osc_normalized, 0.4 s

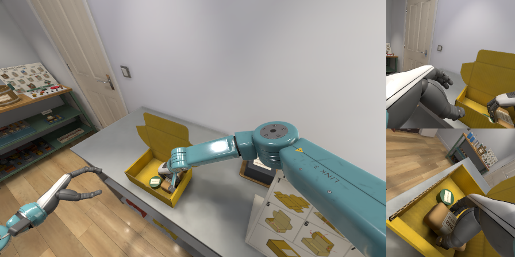R 448 81 34, 2 -19 -98, 52 84 -15, 64, tips 15 8 125, 21 86 126, 4 86 126. L 382 326 162, 42 -74 -52, -91 -34 -24, 62, tips 15 -9 125, 21 -86 125, 4 -85 125. Base. Camera 129 -4 601, 77 -4 -64, -5 -100 0

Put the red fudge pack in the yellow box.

[-0.021, -0.033, 0.384, -0.001, 0.000, -0.019, -0.35, 0.000, 0.000, 0.000, 0.000, 0.000, 0.000, 0.000, 0.000, 0.000, 0.000, 0.000, 0.000, 0.000, 0.000, 0.000, -0.28, 0.000, 0.000, 0.000, 0.000, 0.000, 0.000, 0.000, 0.000, 0.000, 0.000, 0.000, 0.000]
